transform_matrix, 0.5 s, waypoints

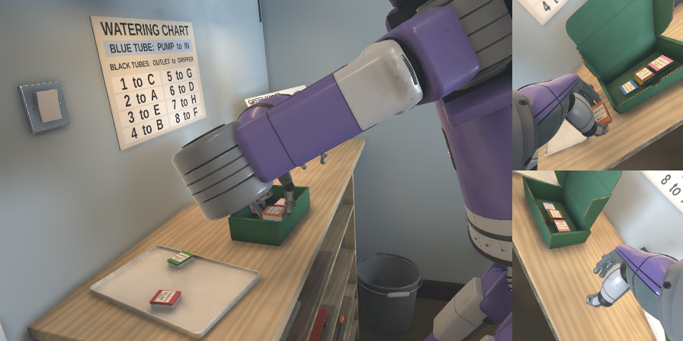R 390 -377 904, -8 -4 -100, 86 50 -9, 46, tips 15 16 125, 24 77 125, 6 77 125, -10 41 66. L 372 24 925, -8 1 -100, -99 8 8, 41, tips 15 -18 124, 23 -74 125, 6 -74 125, -10 -42 56. Base. Camera 100 700 1241, 39 -87 -30, -92 -38 -11
right matrix: -0.502 0.861 -0.080 0.390 0.865 0.500 -0.041 -0.377 0.005 -0.090 -0.996 0.904; gripper: 0.046; thumb: 0.015 0.016 0.125; index: 0.024 0.077 0.125; middle: 0.006 0.077 0.125; ring: -0.010 0.041 0.066
left matrix: -0.079 -0.994 -0.078 0.372 -0.997 0.079 0.005 0.024 0.001 0.078 -0.997 0.925; gripper: 0.041; thumb: 0.015 -0.018 0.124; index: 0.023 -0.074 0.125; middle: 0.006 -0.074 0.125; ring: -0.010 -0.042 0.056
base: 0.000 0.000 0.000

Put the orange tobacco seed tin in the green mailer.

right matrix: -0.502 0.861 -0.079 0.390 0.865 0.501 -0.040 -0.377 0.005 -0.088 -0.996 0.905; index: 0.023 0.077 0.125; middle: 0.007 0.078 0.126
left matrix: -0.064 -0.995 -0.080 0.419 -0.998 0.064 0.002 -0.069 0.003 0.080 -0.997 0.914; gripper: 0.027; thumb: 0.016 -0.031 0.122; index: 0.023 -0.067 0.124; middle: 0.006 -0.068 0.124; ring: -0.010 -0.043 0.056
